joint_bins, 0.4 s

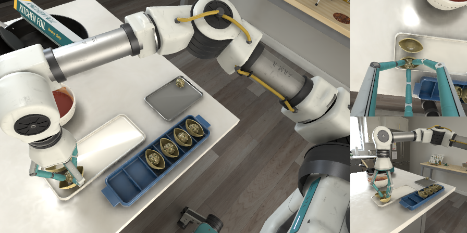R joints 112 -5 -105 66 -67 82 7, 513 205 47, 0 0 -100, -48 -88 0, 23, tips 0 -18 199, 17 9 199, -15 8 200. Torso joints 298. Base. Camera 235 261 656, 27 -51 -81, -77 -62 14

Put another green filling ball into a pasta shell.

128 128 128 128 128 128 128 44 128 122 129 134 131 129 122 131 129 128 128 128 128
